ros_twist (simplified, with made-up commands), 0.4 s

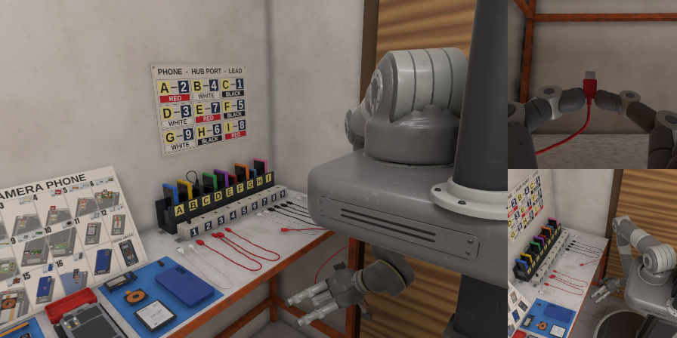R 352 -181 617, 79 0 -62, 4 100 5, 9, tips 0 -20 157, 30 124 158, 0 12 159, -30 127 155. Base. Camera -108 535 1267, 68 -68 -27, -72 -70 -4

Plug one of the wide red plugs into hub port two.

twist: {linear: {x: 0.018, y: 0.000, z: -0.052}, angular: {x: 0.00, y: 0.00, z: 0.00}}
gripper: {position: 0.000}
thumb: {thumb_x: 0.000, thumb_y: 0.000, thumb_z: 0.000}
index: {index_x: 0.000, index_y: 0.000, index_z: 0.000}
middle: {middle_x: 0.000, middle_y: 0.000, middle_z: 0.000}
ring: {ring_x: 0.000, ring_y: 0.000, ring_z: 0.000}
cmd_vel: {linear: {x: 0.000, y: 0.000}, angular: {z: 0.000}}
